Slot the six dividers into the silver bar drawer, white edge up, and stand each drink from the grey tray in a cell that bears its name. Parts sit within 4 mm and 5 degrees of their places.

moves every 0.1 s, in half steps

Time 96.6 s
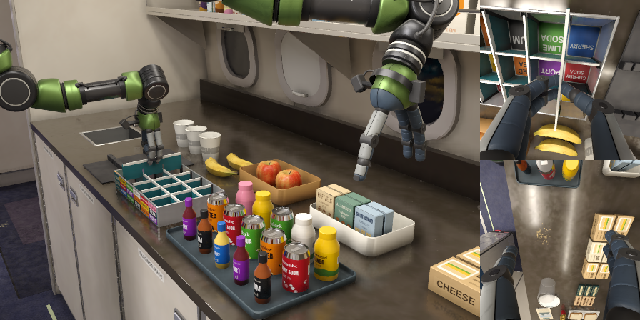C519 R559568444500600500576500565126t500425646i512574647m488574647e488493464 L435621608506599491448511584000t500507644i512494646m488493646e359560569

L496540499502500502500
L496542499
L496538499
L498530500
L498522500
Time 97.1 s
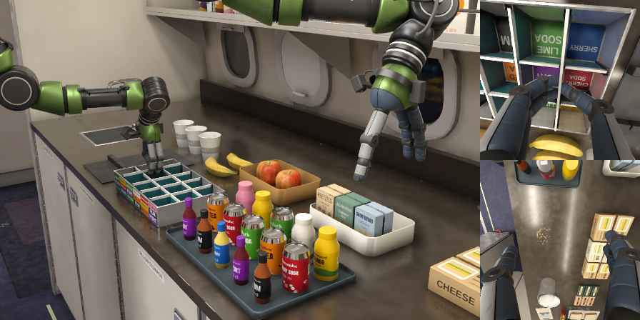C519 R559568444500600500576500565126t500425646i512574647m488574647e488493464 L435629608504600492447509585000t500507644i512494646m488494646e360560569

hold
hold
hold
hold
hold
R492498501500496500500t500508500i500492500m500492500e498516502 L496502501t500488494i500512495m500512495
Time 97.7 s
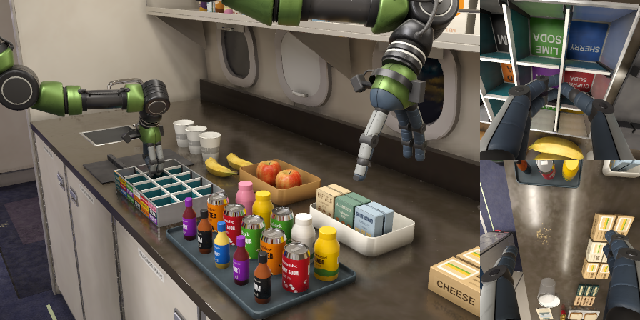C519 R559567444500600500576500565126t500425646i512574647m488574647e488493464 L435631608505600492447509585000t500507644i512494646m488493646e361560569

R494500503500490500500t500512500i500488500m500488500e494526503 L496504501t500501500i500501500m500501500
R495504503500480500500t500511500i500489500m500489500e491540507 Lt500501500i500499500m500499500
R497508506500472500500t500510499i500490499m500490499 L496504499t500502500i500497500m500497500
R497510508500462500500t500511500i500489500m500489500 L496490499t500503500i500496500m500496500
R495512507502456502500t500511500i500489500m500489500 L498470502
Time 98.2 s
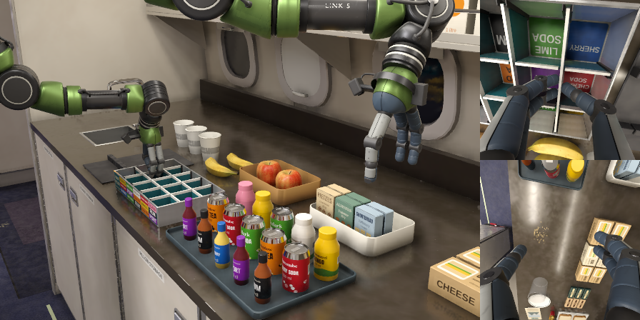C519 R560569445499600500566500575098t500442646i512557647m488557647e485502465 L435631608504600492447509585003t500510644i512491646m488491646e361560569

R491512509502452502500t500512500i500488500m500488500 L495438507i500497500m500497500
R489510507502452500500t500511500i500489500m500489500 L490416517t500502501i500497500
R487512508500450500500t500511500i500489500m500489500 L474410545t500502501m500498500
R485512508500450498500t500503500i500498500m500498500 L459418577502500500500t500502501i500498500
R485512510500450498500t500513498i500490499m500490499 L445440608504500503500
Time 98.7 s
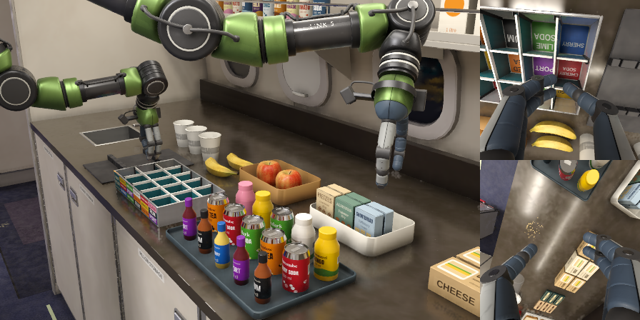C519 R559572446498600501537500593068t500457646i512542647m488542647e479517467 L432617614505600492448509585009t500513645i512487647m488487646e359560570

R482510512502450498500t500501500i500499500m500499500 L439462625506500503500t500502500m500499500
R482510512502450498500t500513498i500489499m500489499 L436482633505500505500
R480512511500450498500t500499500i500499500m500499500 L433492634506500503500t500501500
R478514511501450496500t500499500 L433496634506500503500
R476514513501452496500 L433496634508500503500
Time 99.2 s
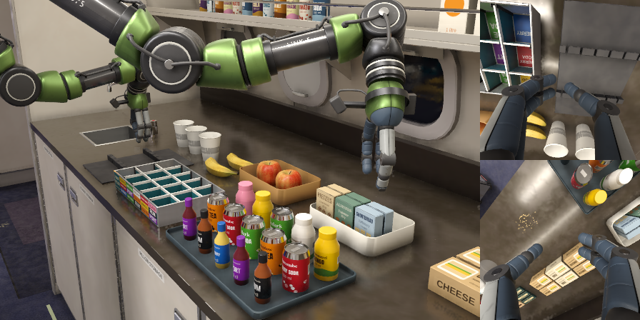C519 R556575449499600501503499600055t500464645i512536646m488536646e471531469 L420612640503600495447506585012t500515645i512486647m488486646e357559579

R476514515501452496500 L433496636508500503500
R474516517501452496500i500501500m500501500 L431498634508500503500
R474518517500450498500 L436498629506500503500
R472520516500450498500 L440500617506500503500
R469522518498450498500 L453498595
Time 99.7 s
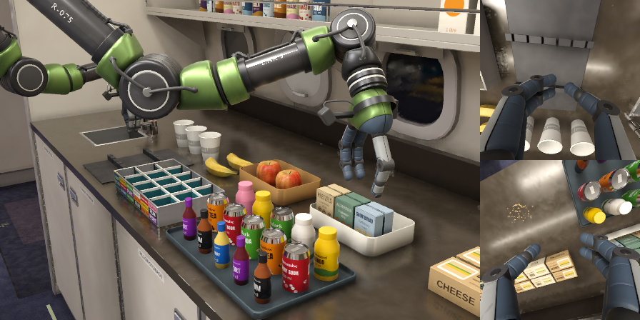C519 R551579452500600502469498595058t500462645i512537646m488537646e461542470 L408612666500600498447502585012t500515645i512486647m488486646e356555590

R467524520498450498500 L465498568
R465526521498450498500 L478498539
R463528523498450498500 L487498518502500500500
R460532525498450498500
R458534527498450500500
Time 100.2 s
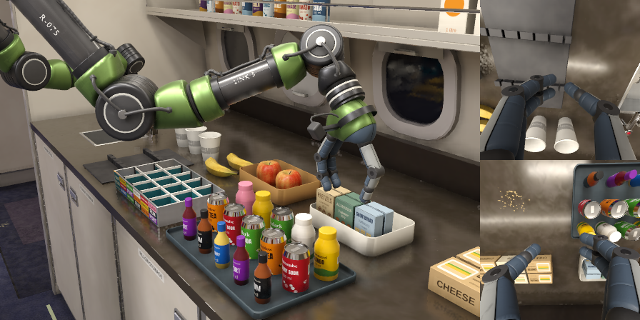C519 R545584456501600501438500579058t500462645i512537646m488537646e450551471 L404612675500600500447500585012t500515645i512486647m488486646e357553595

R456538528500450500500
R453540532500452500500
R451544534500452500500
R449546535500450500500
R447548537500450502500
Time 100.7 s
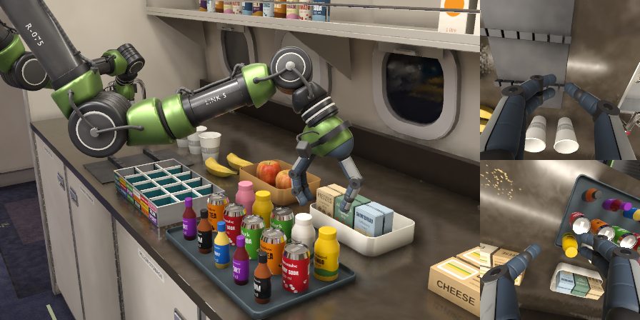C519 R536593463501600500415500553058t500462645i512537646m488537646e437559472 L404612675500600500447500585012t500515645i512486647m488486646e357553594

R445548537500452502500
R449544533500458500500
R454538528500464500500
R467528520500472498500
R476518515500482500500
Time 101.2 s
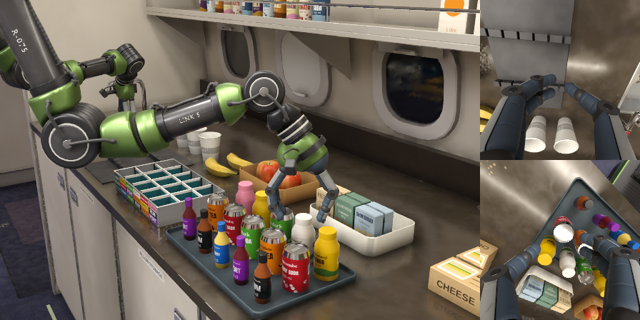C519 R527602469500600500404500527058t500462645i512537646m488537646e425564473 L404612675500600500447500585012t500515645i512486647m488486646e357553594

R485510508500490500500
R492504503
hold
hold
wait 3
R496496497
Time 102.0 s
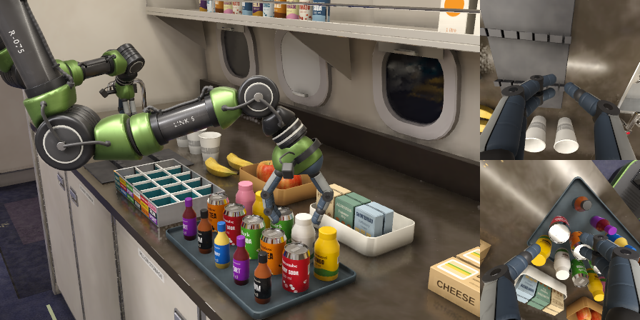C519 R525603470500600500403500522058t500462645i512537646m488537646e423564473 L404612675500600500447500585012t500515645i512486647m488486646e357553594

hold
hold
R496498499
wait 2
R500510502
R501526504
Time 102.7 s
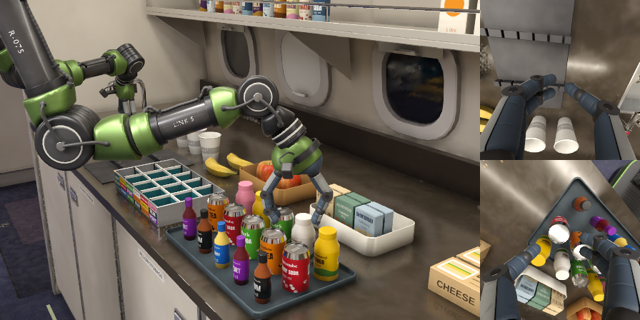C519 R525604470500600500403500522058t500462645i512537646m488537646e423564473 L404612675500600500447500585012t500515645i512486647m488486646e357553594

R503556505
R503578505
R502592502500500498500
R500590502
R498572500
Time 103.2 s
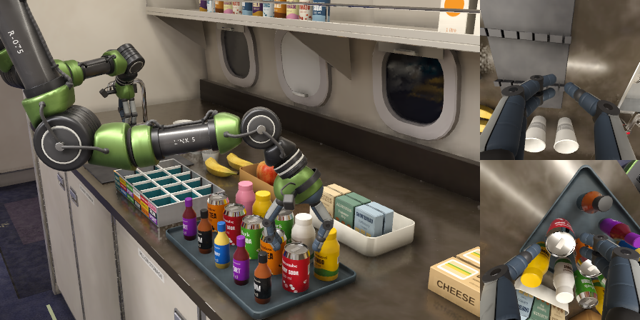C519 R526619471500600500403500523058t500462645i512537646m488537646e422564473 L404612675500600500447500585012t500515645i512486647m488486646e357553594

R498550500
R498526500
hold
hold
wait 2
Rt500508500i500492500m500492500
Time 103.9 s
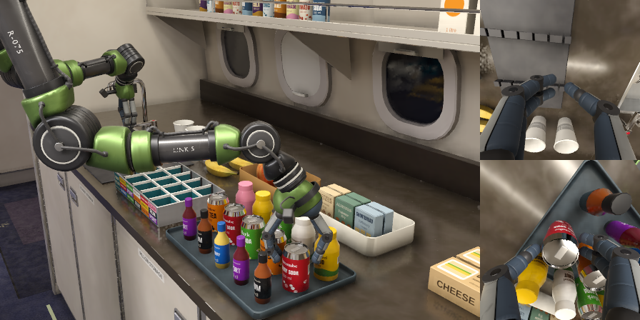C519 R526624471501600500403501522058t500462645i512537646m488537646e422565473 L404612675500600500447500585012t500515645i512486647m488486646e357553594

Rt500503500i500498500m500498500
Rt500511498i500491499m500491499
Rt500499500i500495500m500495500
Ri500499500m500499500
Rt500509499i500494499m500494499
Rt500522494i500487497m500488497
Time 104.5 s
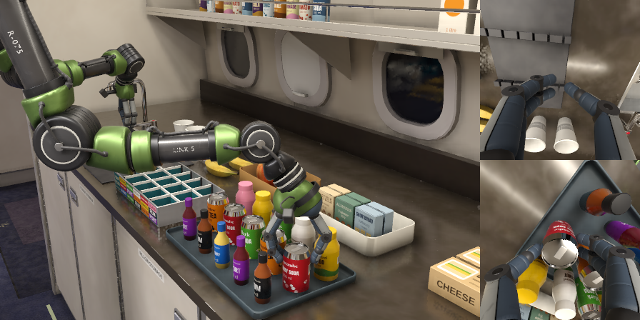C519 R526624471501600500403501522049t500466645i512531646m488531646e422565473 L404612675500600500447500585012t500515645i512486647m488486646e357553594

Rt500528491i500481495m500482495
R498492500m500481495
R498478500i500479495m500479495
R498454500
R496424499
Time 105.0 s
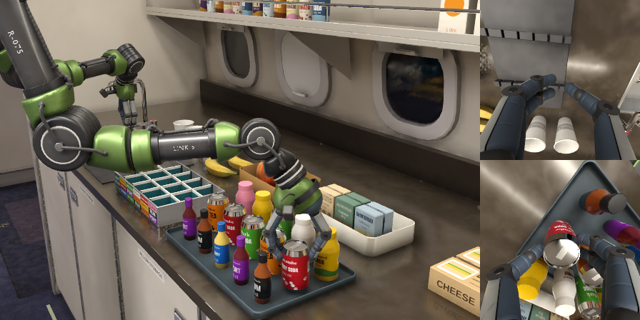C519 R526622471501600500403501523045t500469644i512531646m488531646e422565473 L404612675500600500447500585012t500515645i512486647m488486646e357553594

R496398501
R493386507
R484390528
R468406558
R451430590
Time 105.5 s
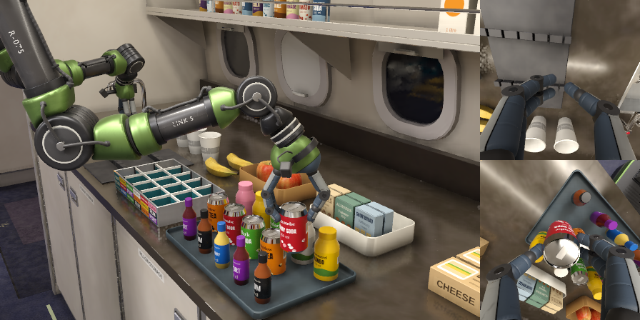C519 R524602475501600500403501523045t500469644i512531646m488531646e422565474 L404612675500600500447500585012t500515645i512486647m488486646e357553594

R438450613
R432468626
R430480630
R430488632502500502500
R430494632
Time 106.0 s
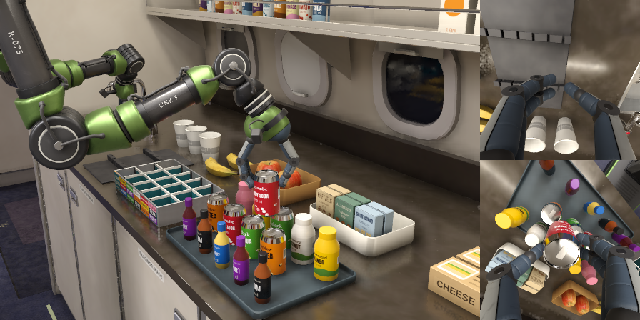C519 R512595499501600500403501522045t500469644i512531646m488531646e416566478 L404612676500600500447500585012t500515645i512486647m488486646e357553594

R430498632
R432498632
R432498632
R432498632
R430498632500500502500
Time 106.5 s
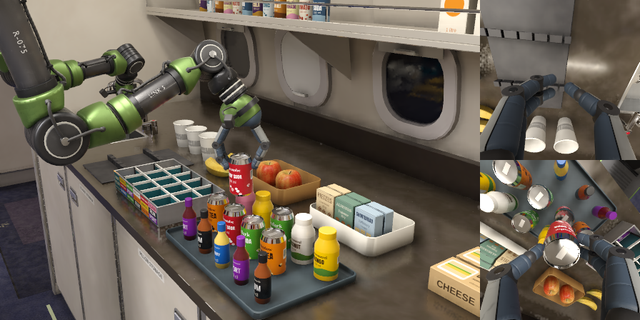C519 R499595526500600500403500523045t500469644i512531646m488531646e413566484 L404612676500600500447500585012t500515645i512486647m488486646e357553594

R430500632
R430502632
R430504632502500502500
R430506630
R432510630
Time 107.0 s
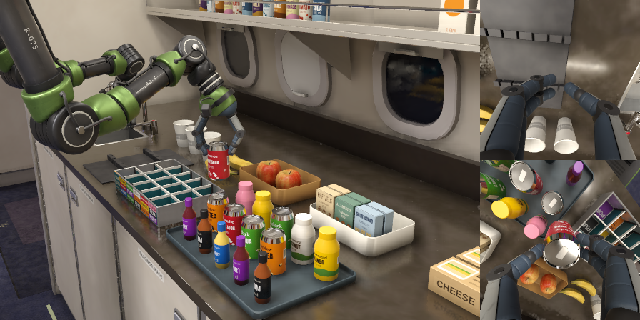C519 R486596551500600500403500523045t500469644i512531646m488531646e414564494 L404612676500600500447500585012t500515645i512486647m488486646e357553594

R432516628
R432526628
R438536615
R449544596
R465546566
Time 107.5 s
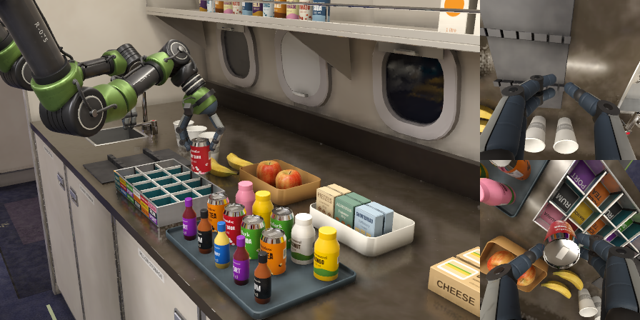C519 R473602578499600500403499523045t500469644i512531646m488531646e415560507 L404612676500600500447500585012t500515645i512486647m488486646e356553594

R479540537
R490528517
R495514503
hold
hold
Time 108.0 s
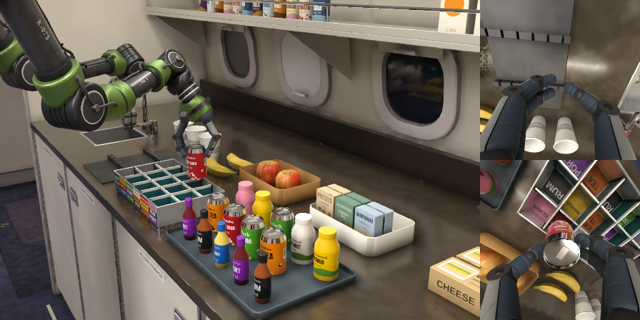C519 R470608583499600500403499523045t500469644i512531646m488531646e414558510 L404612676500600500447500585012t500515645i512486647m488486646e356553594

hold
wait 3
R501498496
R503498496
hold
hold
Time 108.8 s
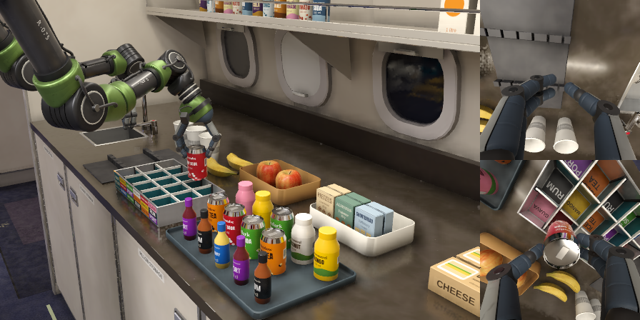C519 R470608583499600500403499523045t500469644i512531646m488531646e415558510 L404612676500600500447500585012t500515645i512486647m488486646e356553594

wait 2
R497508495
R495520495
R495544495
R496562497
R498570498
